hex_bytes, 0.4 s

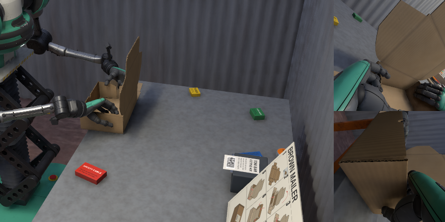R -172 900 1358, 75 66 -3, 20 -19 96, 12, tips 15 35 123, 21 62 125, 4 63 125, -13 62 122, -28 61 109. L -171 872 1593, -17 12 -98, -99 -1 17, 50, tips 22 -2 125, 18 -91 126, 7 -44 73, -9 -40 65, -21 -39 58. Base. Camera 1727, 2 53 85, 100 -4 0

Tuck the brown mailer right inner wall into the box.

7E87E97F47767FC8ABFF58298817947F77C17D380E7C87E18057DD7EF8107F17F2800800800800800800726800800800800800800800800800800800800800800800800803803
